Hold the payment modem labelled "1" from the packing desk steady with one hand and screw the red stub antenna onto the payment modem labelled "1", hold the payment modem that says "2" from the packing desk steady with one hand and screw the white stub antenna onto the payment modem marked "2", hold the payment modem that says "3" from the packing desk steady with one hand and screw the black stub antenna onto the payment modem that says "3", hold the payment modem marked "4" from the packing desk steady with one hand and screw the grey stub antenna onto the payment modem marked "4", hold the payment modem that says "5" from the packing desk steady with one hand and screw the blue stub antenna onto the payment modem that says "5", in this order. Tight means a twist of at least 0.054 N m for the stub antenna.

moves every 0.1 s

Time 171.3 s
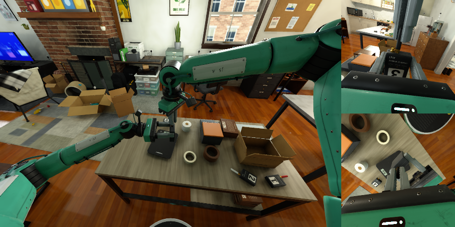C541 R501590340503600499438501421009e588514317 L503602340600500500500500400054e371609289 E500540

R500499498502560500500
R501499499502561499500e490480491
R501499499502561499500
R501499499502560499500e488480489
R501499499502560500500
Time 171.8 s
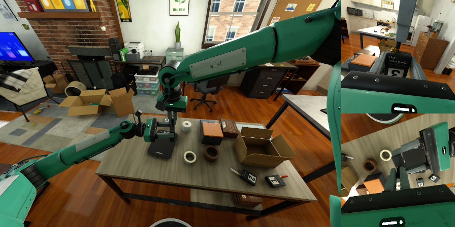C541 R501590340503600499402503521009e583503311 L503602340600500500500500400054e371609289 E500540

R501499499502560500500e485479487
R501499498502560500500
R501499499502561499500e481478485
R501499499502561499500
R501499499502560499500e477479484
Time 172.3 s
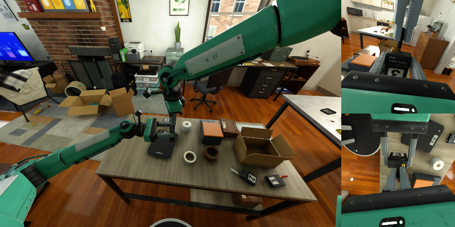C541 R501590340503600499488501599009e574491303 L503602340600500500500500400054e372609289 E500540

R501499499502560500500
R501499499502560500500e485489490
R501499498502560499500e493497496
R501499499502560499500e497501500
R501499499502560499500e499502502
